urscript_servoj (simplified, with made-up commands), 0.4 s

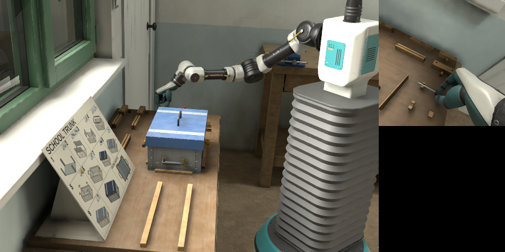R joints 19 46 72 37 -54 35, 518 -591 45, 17 19 -97, 76 -65 0, 1, tips 15 33 126, 16 55 125, 7 44 65, -9 38 59, -20 38 54. Torso joints 311. Base. Camera 1562 1045 765, -55 -74 -38, -81 58 4
servoj([0.3362, 0.8083, 1.2636, 0.6398, -0.9460, 0.6166])
rq_move(252)
set_thumb([0.015, 0.033, 0.126])
set_index([0.016, 0.055, 0.125])
set_middle([0.007, 0.044, 0.065])
set_ring([-0.009, 0.038, 0.059])
set_little([-0.020, 0.038, 0.054])
set_torso([0.311])
set_base([0.000, 0.000, 0.0000])

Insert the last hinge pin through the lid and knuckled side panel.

servoj([0.3728, 0.8063, 1.2973, 0.6296, -1.0207, 0.6335])
rq_move(254)
set_thumb([0.016, 0.047, 0.122])
set_index([0.019, 0.040, 0.120])
set_ring([-0.010, 0.038, 0.059])
set_base([0.000, 0.000, -0.0004])
